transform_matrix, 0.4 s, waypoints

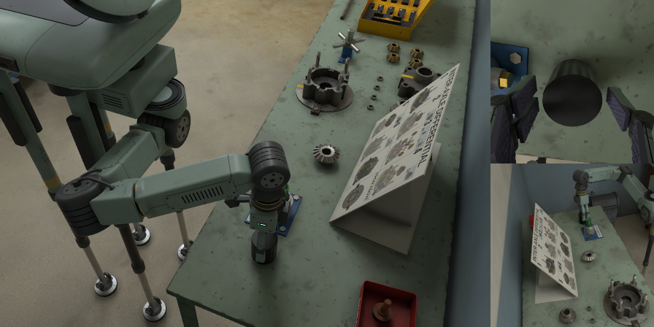R 588 -196 59, 0 0 -100, 17 -99 0, 76. Camera 747 -686 865, -26 63 -73, 92 39 0
matrix: 0.986 0.165 0.002 0.588 0.165 -0.986 0.001 -0.196 0.002 -0.001 -1.000 0.059; gripper: 0.076

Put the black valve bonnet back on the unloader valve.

matrix: 0.987 0.163 0.004 0.588 0.163 -0.987 0.001 -0.196 0.004 0.000 -1.000 0.033
